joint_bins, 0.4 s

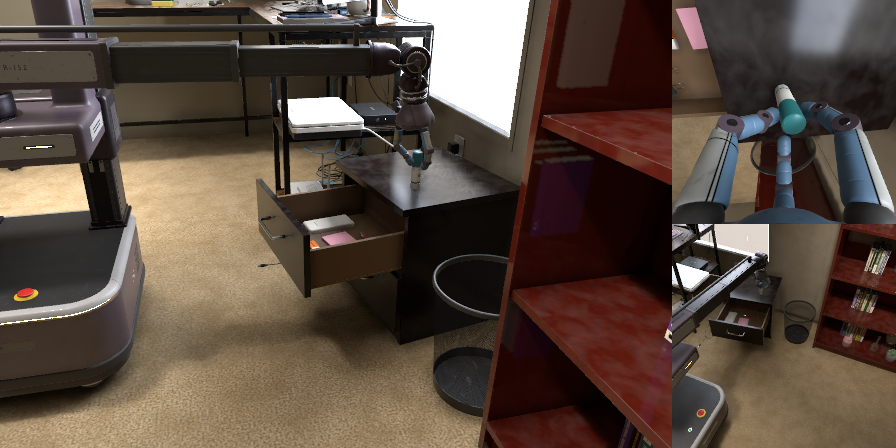R joints -83 239 267 3 -83 13, 148 971 252, -4 13 -99, 34 93 11, 34, tips 0 -13 146, 23 16 150, -29 17 147. Torso joints 245. Camera 1337 480 675, -88 21 -43, 23 97 1

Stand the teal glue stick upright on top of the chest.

128 128 128 128 128 128 33 128 128 128 128 128 128 128 128 128 126
